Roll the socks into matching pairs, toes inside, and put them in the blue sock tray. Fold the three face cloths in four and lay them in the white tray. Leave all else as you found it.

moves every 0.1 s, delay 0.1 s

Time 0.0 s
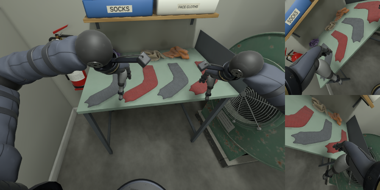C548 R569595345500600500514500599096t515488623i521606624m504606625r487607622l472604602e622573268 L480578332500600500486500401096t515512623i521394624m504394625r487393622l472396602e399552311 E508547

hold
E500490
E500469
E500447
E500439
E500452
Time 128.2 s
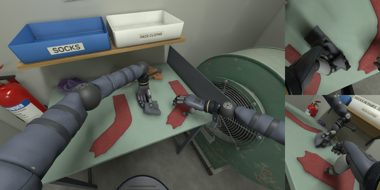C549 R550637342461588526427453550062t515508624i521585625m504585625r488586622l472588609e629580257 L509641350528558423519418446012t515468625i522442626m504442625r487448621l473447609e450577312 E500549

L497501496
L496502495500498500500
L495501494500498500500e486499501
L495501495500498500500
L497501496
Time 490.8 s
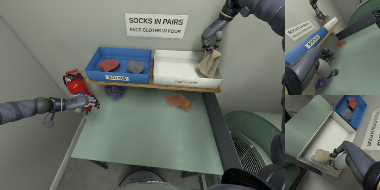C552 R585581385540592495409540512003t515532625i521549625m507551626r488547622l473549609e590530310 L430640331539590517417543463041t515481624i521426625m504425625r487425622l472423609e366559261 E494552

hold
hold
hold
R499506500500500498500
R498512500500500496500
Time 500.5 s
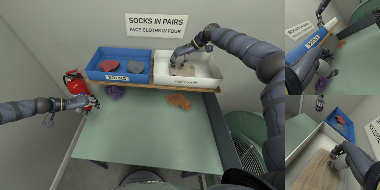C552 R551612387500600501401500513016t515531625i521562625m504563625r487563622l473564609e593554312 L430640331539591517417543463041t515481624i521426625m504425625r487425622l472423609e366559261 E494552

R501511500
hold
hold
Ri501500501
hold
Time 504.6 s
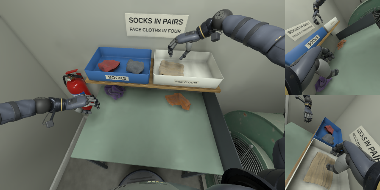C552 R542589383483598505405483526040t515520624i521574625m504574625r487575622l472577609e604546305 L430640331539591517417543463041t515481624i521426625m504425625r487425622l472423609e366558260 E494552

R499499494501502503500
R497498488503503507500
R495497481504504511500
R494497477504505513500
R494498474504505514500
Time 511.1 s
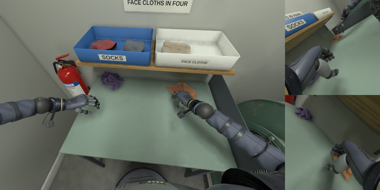C552 R551652357490595530468468589040t515520624i521574625m504574625r487575622l472577609e613607257 L430640331539591517417542463041t515481624i521426625m504425625r487425622l472423609e366559260 E494552

R510508545491503497500
R509507546490504497500
R508508546490504497500
R508509546490504497500
R508512545490503497500
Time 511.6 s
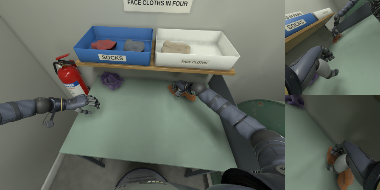C552 R556657381496599512473487595040t515520624i521574625m504574625r487575622l472577609e602605281 L430640331539591517417542463041t515481624i521426625m504425625r487425622l472423609e366559260 E494552

R507515541490503497500
R505516531492502497500
R503514521495501498500
R502509510
L501500499
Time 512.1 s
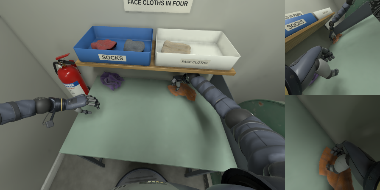C552 R558664395500600499475501597040t515520624i521574625m504574625r487575622l472577609e588601297 L430640331539591517417542463041t515481624i521426625m504425625r487425622l472423609e366559260 E494552

R501500499
hold
hold
R500502500
R500505500
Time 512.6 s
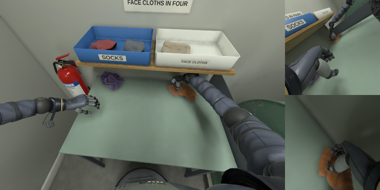C552 R558664395500600500475500597040t515520624i521574625m504574625r487575622l472577609e588602296 L430640331539591517417543463041t515481624i521426625m504425625r487425622l472423609e366559260 E494552

R500507500
R500508500
R500510500
R500510499
R500507500
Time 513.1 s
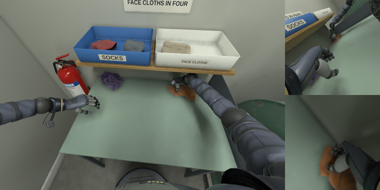C552 R558669395500600500475500597040t515520624i521574625m504574625r487575622l472577609e586603297 L430640331539591517417543463041t515481624i521426625m504425625r487425622l472423609e366559260 E494552

R500505500
hold
hold
hold
R494504497
R487503495500499500500
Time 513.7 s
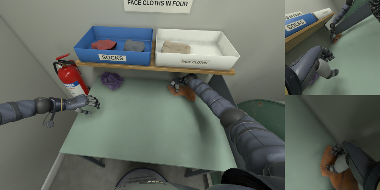C552 R557669395500600500475500597040t514519624i521574625m504574625r487575622l472577609e585603297 L430640332539590517417543463041t515481624i521426625m504425625r487425622l472423609e366559260 E494552

R479503491500498500500
R475504489500498500500
R473503487
R473503485500498500500t503499500
R474503484500497500500
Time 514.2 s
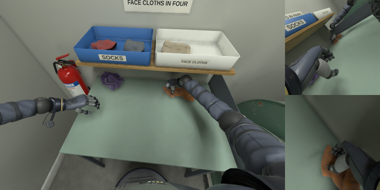C552 R545669389500600500472500596039t513520624i521574625m504574625r487575622l472577609e584606295 L430640331539590517417543463041t515481624i521426625m504425625r487425622l472423609e366559260 E494552

R476503483499497500500
R477503481499497500500t503498501
R477503480500497501500
R477503479500497501500t503498501
R478503478500497500500
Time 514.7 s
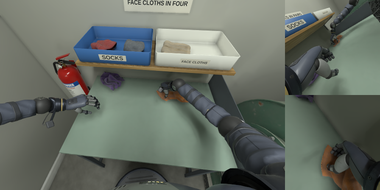C552 R533669380500600500467500594040t514519624i521574625m504574625r487575622l472577609e584610291 L430640332539590517417543463041t515481624i521426625m504425625r487425622l472423609e366559260 E494552

R479503477500497500500
R480504476500497500500t503499500
R480503476499497500500e503506492
R480503476499497500500e502505492
R481503476500497501500
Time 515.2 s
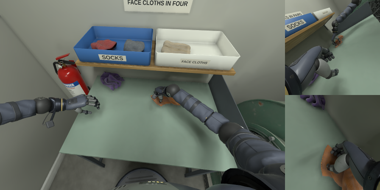C552 R523669370500600500462500593040t515520624i521574625m504574625r487575622l472577609e585613286 L430640331539591517417543463041t515481624i521426625m504425625r487425622l472423609e366559260 E494552

R481503476500497501500
R482503475500497500500
R482503475500497500500
R482503475499497500500
R482503475499497500500t501498501
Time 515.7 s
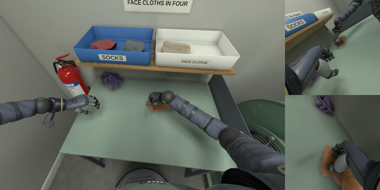C552 R514669358500600500457500590039t516520624i521574625m504574625r487575622l472577609e585617282 L430640331539591517417543463041t515481624i521426625m504425625r487425622l472423609e366559260 E494552

R483503474500497500500
R484503474500497500500
R484503473t501498500
R485503474500498500500
R488503478500498500500
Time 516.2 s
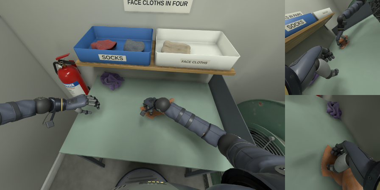C552 R505669343500600500452500588040t515519624i521574625m504574625r487575622l472577609e583621277 L430640331539591517417543463041t515481624i521426625m504425625r487425622l472423609e366559260 E494552

R492503485499498500500
R496503491t502498500
hold
hold
hold
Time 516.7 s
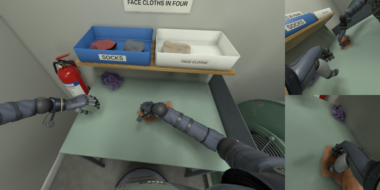C552 R502669339500600499451501587040t515519624i521574625m504574625r487575622l472577609e583621275 L430640331539591517417543463041t515481624i521426625m504425625r487425622l472423609e366559260 E494552

R495502500500501500500
R488502500500503500500
R481503501500504500500
R476503502500505500500t503500501
R474502503500505500500t502501500r500497500l500497500e475505505
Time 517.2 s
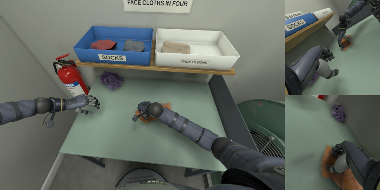C552 R495669340500600499455501589043t515516624i521574625m504574625r487575622l472577609e575624277 L430640332539591517417542463041t515481624i521426625m504425625r487425622l472423609e366559261 E494552

R474502503501505500500t501507500i500498500m500499500r500494500l500494500e475504505
R475503504501506500500t501512498i500495499m500497499
R475503505500506501500
R475502507500505501500t501506499i500497500m500497500r500497500l500497500
R476502508501505500500t501501500r500497500
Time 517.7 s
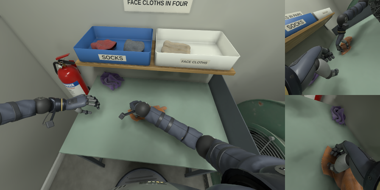C552 R482669343500600499464501593029t514526623i521569624m504571624r487569622l472571609e561625279 L430640332539591517417542463041t515481624i521426625m504425625r487425622l472423609e366559260 E494552

R481502507501504500500t501499501l500497500
R487502505500503500500t501498501r500498500
R494502503500502500500m500499500r500498500l501498500
R498502501
Rl500498500
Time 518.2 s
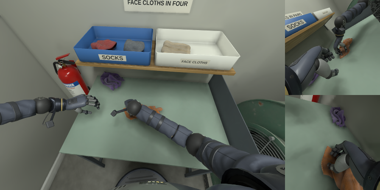C552 R476669345500600499468501595030t514524624i521569625m504569625r487565622l472566609e554625281 L430640331539591517417543463041t515481624i521426625m504425625r487425622l472423609e366559260 E494552

Rr500499500
hold
R501497500t501499500i500501500m500501500r500501500l500501500
R501486499t501496501i500504501m500504501r500506500l500506500
R506473499501499500500t501493501i500508501m500507501r500511500l500512500
R514460498504495501500t501492500i500508500m500508500r500511500l500513500
R524458497506492503500r500509500e536495504
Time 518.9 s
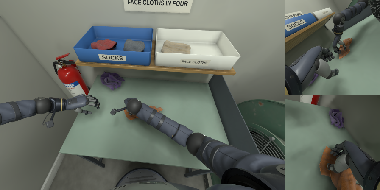C552 R478661345500600501467499594040t515519625i521574626m504574626r487572622l472575609e558624281 L430640331539590517418543463041t515481624i521426625m504425625r487425622l472423609e366559260 E494552

R533465496507491504500t500497500e546494500
R541476495507489504500i500501500
R546485494508487504500
R550490493508486505500
R553493492508485506500
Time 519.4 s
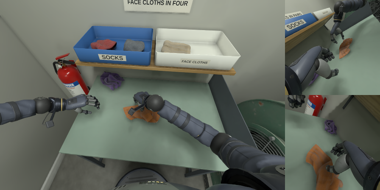C552 R500646342490598515447482583048t515515625i521578625m504578625r487579622l472581609e588618276 L430640331539590517418543463041t515481624i521426625m504425625r487425622l472423609e366559260 E494552

R553496492508485506500
R551500493507485506500
R547503494506485507500
R544506495506485507500
R538506496505488506500
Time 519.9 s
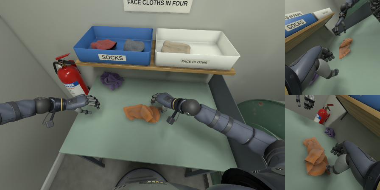C552 R523646339475594522431466564048t515515625i521578625m504578625r487579622l472581609e619596266 L430640331539590517418543463041t515481624i521426625m504425625r487425622l472423609e366559260 E494552

R526504499503493505500
R514502500502496503500e510470511
R505502499501496502500e505472517
R506502499501497501500e504469520
R509502500e502476515
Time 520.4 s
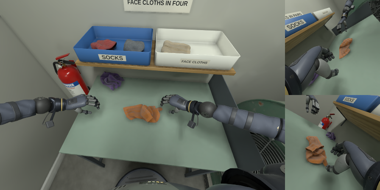C552 R533647338466591524426458553048t515515625i521578625m504578625r487579622l472581609e625578272 L430640331539591517417542463041t515481624i521426625m504425625r487425622l472423609e366559260 E494552

Re502487506
hold
hold
R499501499500500500500
hold
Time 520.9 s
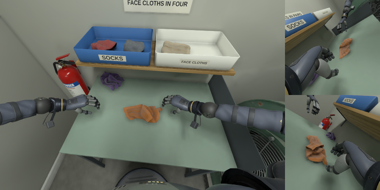C552 R535648339466591524426458553048t515515625i521578625m504578625r487579622l472581609e625575274 L430641331539591517417543463041t515481624i521426625m504425625r487425622l472423609e366559260 E494552

R498500500500499501500t500506500i500495500m500495500r500495500l500495500 L502501501500500501500t500499500i500499500r500502500l500502500
R496501501501498503500 L510502505499500502500t500493499i500502500m500502500
R494501503503496505500i500495500r500495500e494487519 L518505510498501504500t500498500
R492503503504494506500t500505500i500495500m500495500r500495500l500495500e491489522 L527509515498501506500t500493499i500503500
R490504504505493507500t500502499i500499500m500500501r500496500e488495522 L532511518498501507500t500502500i500499500
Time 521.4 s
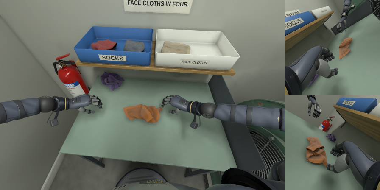C552 R533648339460588525426453549038t515520625i521573625m504573625r487574622l472576609e623571281 L435642334535592515415538463035t515477624i521427625m504427625r488427622l472425609e369559268 E494552

R488506502505492509500t501512497i500495499m500497499e487502519 L533513517497501507500i500500501
R487506502505492509500t500501500i499500500m500499500e486506518 L533514516497501507500
R486507501505492509500t500509498i500495499m500497499e485509517 L532516515497501508500i500501500
R485507502505493509500t499496502i500501501m500500501 L531517514497501508500
R485509502504493509500t500503500i500498500m500499500 L530519514497501507500
